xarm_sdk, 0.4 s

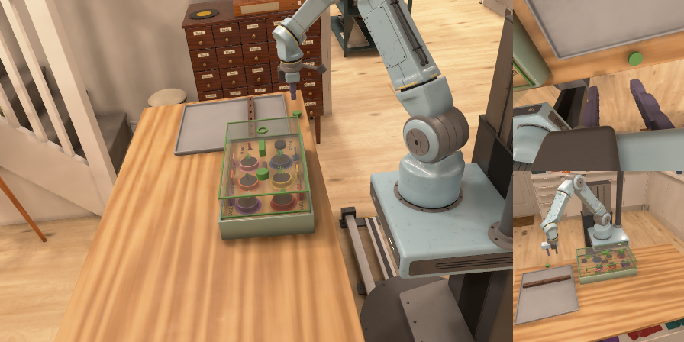R 363 -401 124, 0 0 -100, 0 -100 0, 42. Base. Camera 436 912 760, 5 -82 -57, -99 2 -11
arm.set_servo_cartesian([362.8, -400.9, 124.5, -179.9, -0.1, -0.1])
arm.set_gripper_position(494)
base.move(0.0, 0.0, 0.0)

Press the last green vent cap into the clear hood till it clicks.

arm.set_servo_cartesian([346.4, -464.1, 67.1, -180.2, -0.1, -0.2])
base.move(0.0, -0.2, 0.0)
